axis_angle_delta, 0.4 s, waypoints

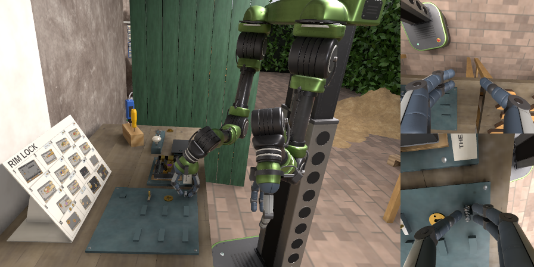R 441 109 23, 0 0 -100, -97 23 0, 18, tips 0 -18 146, 12 17 146, -12 17 146. L 324 467 182, 0 -1 -100, 27 96 -1, 45, tips 0 32 145, 12 -31 146, -12 -30 147. Base. Camera 639 960 616, -25 -89 -37, -97 25 6

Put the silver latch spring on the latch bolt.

right position: 0.0 0.0 0.0; gripper: 0.5; thumb: 0.0 0.9 0.0; index: 0.0 -0.3 0.0; middle: 0.0 -0.8 0.0
left gripper: 4.5; thumb: 0.0 0.0 0.0; index: 0.0 0.0 0.0; middle: 0.0 0.0 0.0
base: 0.0 0.0 0.0
